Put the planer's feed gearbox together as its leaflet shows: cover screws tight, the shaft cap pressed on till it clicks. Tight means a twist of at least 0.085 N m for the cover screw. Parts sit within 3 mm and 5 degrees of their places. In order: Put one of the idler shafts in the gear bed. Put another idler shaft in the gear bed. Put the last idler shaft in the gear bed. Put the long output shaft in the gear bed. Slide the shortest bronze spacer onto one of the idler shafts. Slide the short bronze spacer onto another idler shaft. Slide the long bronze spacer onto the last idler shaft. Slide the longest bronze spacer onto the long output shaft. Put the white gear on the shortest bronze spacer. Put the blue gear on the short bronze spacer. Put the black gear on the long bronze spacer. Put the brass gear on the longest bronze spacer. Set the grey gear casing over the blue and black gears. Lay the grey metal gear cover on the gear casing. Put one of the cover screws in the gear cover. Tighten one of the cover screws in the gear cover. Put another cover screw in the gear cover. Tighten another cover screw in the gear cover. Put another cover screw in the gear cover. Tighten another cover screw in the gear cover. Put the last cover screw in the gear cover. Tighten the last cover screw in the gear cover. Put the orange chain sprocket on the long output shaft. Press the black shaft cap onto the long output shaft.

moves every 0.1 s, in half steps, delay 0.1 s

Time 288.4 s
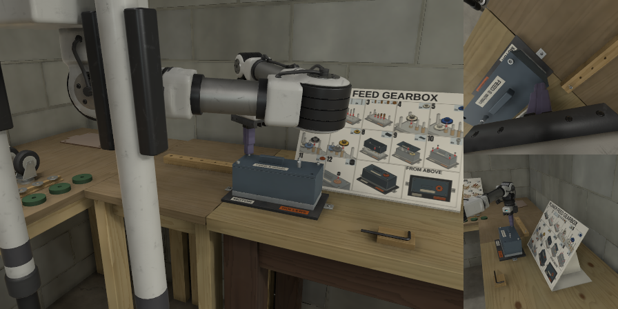C518 R513577484501600501450499587000e537528397

R500534500497548502500
R500534500498548501500
R500534500498542501500
R498534501497526502500
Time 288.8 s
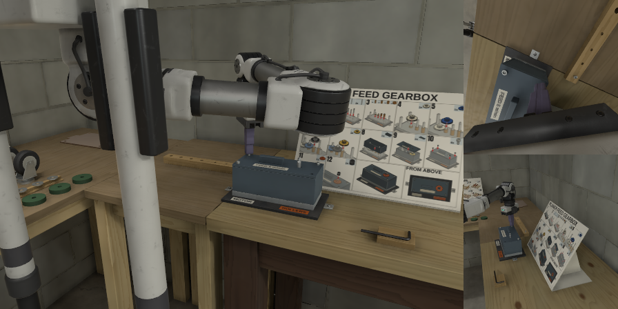C518 R513577484501600501482499598000e537529397

hold
hold
hold
R497524500
R497510500498500501526
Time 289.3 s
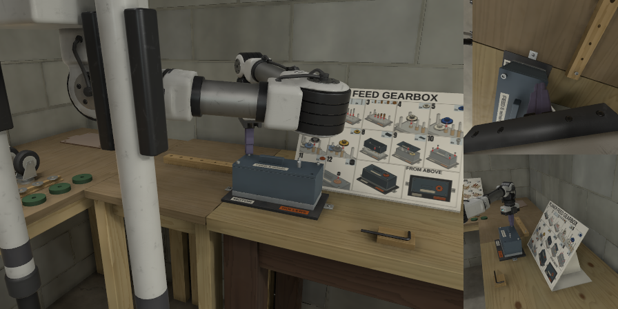C518 R513577484501600500490500599000e537530398

R498488501498496501500
R498468504500490500500e501478509
R501468512502474499500e503478510
R501488519500454500500e503490515
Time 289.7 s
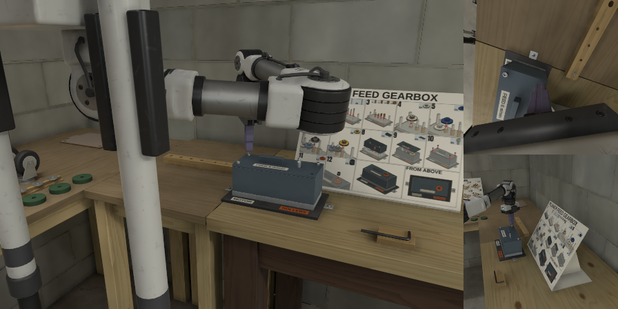C518 R513573484500600500486500599000e538528398

R503508528500434500500e501504526
R502516533500420500500e503506528
R502520533500414500500e500508532
R502520533500412500500e500506532
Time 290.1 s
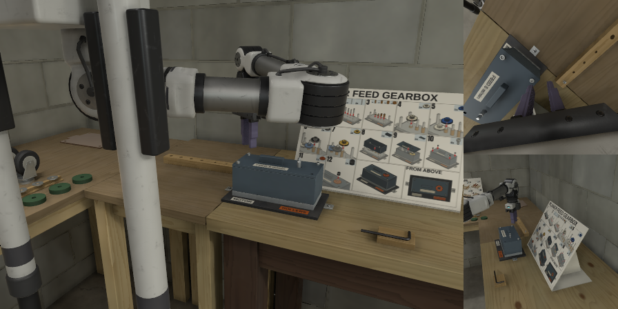C518 R513573490500600500444500583026e538527404

R501520536500412500500e500502532
R503522535500414500500e499506533
R503520535502414499500e498506531
R503520535502412499500e498506528
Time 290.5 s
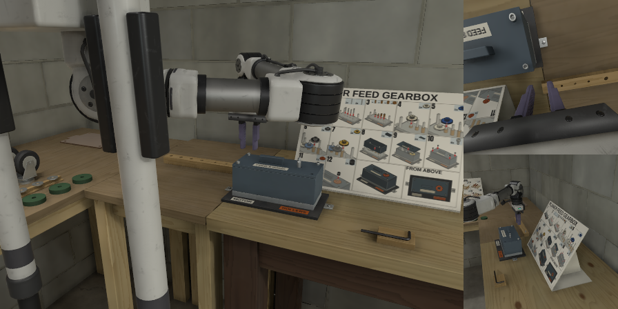C518 R513578497500600499405500531026e538528411

R503520535500412500500e498504528
R503520535500414500500e496506532
R500522532502422499500e495506531
R500526527502434499500e496508522
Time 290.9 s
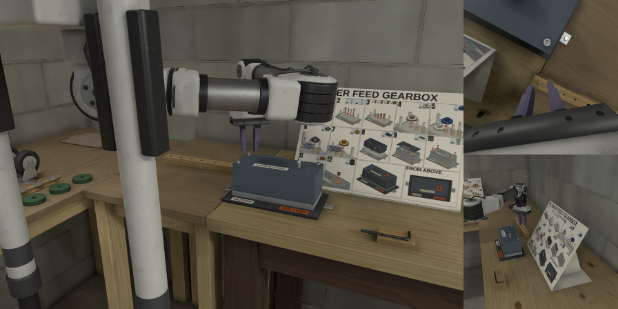C518 R514582505500600499406500467026e537529418

R502526516500458500500e498508514
R500524507500480500500
R501514502
hold
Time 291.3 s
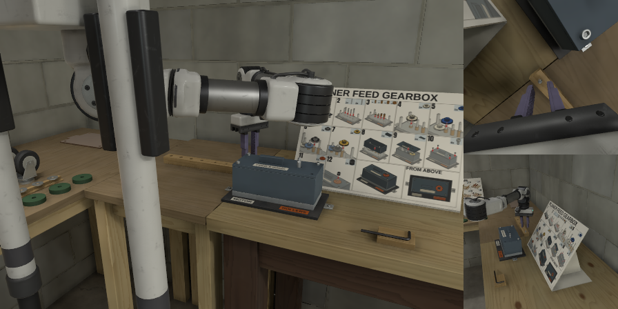C518 R514587509500600500422500438026e537531421

R500500500500500500500
R500500500
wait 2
R500514500
R502526499
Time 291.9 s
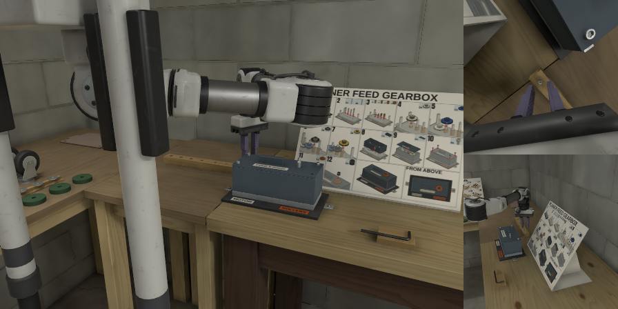C518 R514588509500600500422500437026e537532421

R502532499
R503528500
R500518500
hold
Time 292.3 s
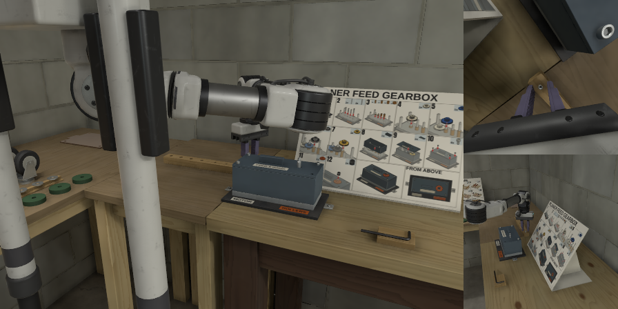C518 R515594509500600500422500437026e536535421

hold
R500500500503500500474
hold
R500500500500500500500
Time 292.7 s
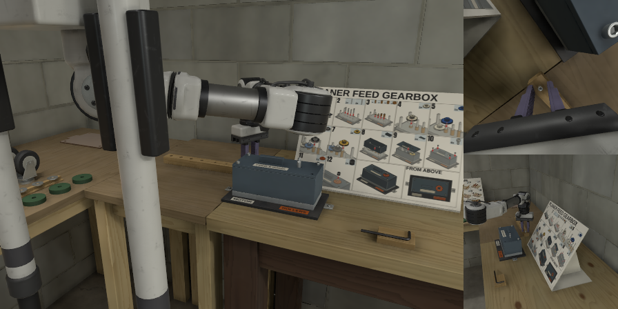C518 R514595509500600500422500437026e536536420

hold
hold
hold
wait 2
R500488500
